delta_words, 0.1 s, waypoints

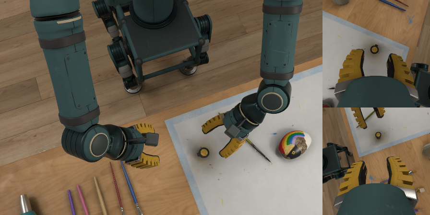R -24 760 148, 57 81 10, 17 0 -99, 47. L 148 831 179, -54 76 -36, -57 -1 82, 52. Camera 911, 0 95 31, 100 0 0

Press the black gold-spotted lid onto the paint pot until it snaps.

R right 1 down 1 close 1 L right 6 up 16 away 8 tipaway 2 ccw 5 tipright 2 close 1
